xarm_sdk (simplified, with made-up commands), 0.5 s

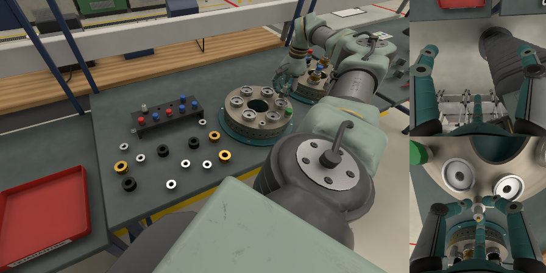R 214 -799 102, 0 1 -100, 74 -68 -1, 25, tips 0 -20 146, 21 6 146, -12 15 146. L 356 126 364, 0 0 -100, 0 -100 0, 142, tips 0 82 147, 71 -41 147, -71 -41 147. Base. Head -53 49. Camera 72 -66 583, 40 -53 -75, -80 -60 0
right.set_servo_cartesian([214.3, -799.0, 101.8, -179.7, -0.1, 47.3])
right.set_gripper_position(148)
right.move_thumb(0.0, -20.0, 145.9)
right.move_index(20.9, 5.6, 145.9)
right.move_middle(-12.2, 15.4, 145.6)
left.set_servo_cartesian([355.6, 126.3, 364.3, -179.9, 0.2, 0.1])
left.set_gripper_position(850)
left.move_thumb(0.0, 82.0, 146.6)
left.move_index(71.1, -41.0, 146.5)
left.move_middle(-71.1, -41.0, 146.5)
base.move(0.0, 0.0, 0.0)
head.move(-53.0, 48.6)

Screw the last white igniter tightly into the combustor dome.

right.set_servo_cartesian([217.7, -796.0, 151.6, -179.6, -0.1, 49.7])
right.set_gripper_position(273)
right.move_thumb(0.0, -30.1, 146.3)
right.move_index(27.9, 14.3, 146.3)
right.move_middle(-26.3, 16.3, 146.7)
left.set_servo_cartesian([355.4, 126.5, 364.4, -179.9, 0.2, 0.1])
base.move(0.0, -0.1, 0.0)
